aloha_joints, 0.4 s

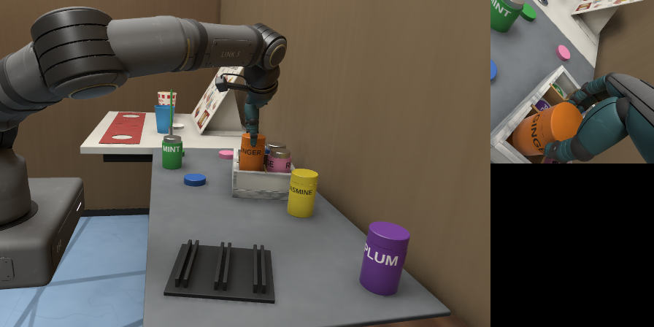R joints 46 66 90 83 -42 63 -48, 535 122 126, 7 0 -100, 20 98 2, 45, tips 13 7 104, 19 64 105, 4 64 105. Torso joints 475. Base. Camera 333 -606 293, 24 93 -29, 97 -23 7
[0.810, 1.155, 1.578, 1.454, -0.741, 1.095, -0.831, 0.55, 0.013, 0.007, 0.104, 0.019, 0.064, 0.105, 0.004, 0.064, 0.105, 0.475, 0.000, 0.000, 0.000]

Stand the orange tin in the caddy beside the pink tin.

[0.816, 1.189, 1.540, 1.494, -0.766, 1.040, -0.841, 0.59, 0.013, 0.006, 0.105, 0.019, 0.066, 0.106, 0.004, 0.066, 0.105, 0.475, 0.000, 0.000, 0.000]
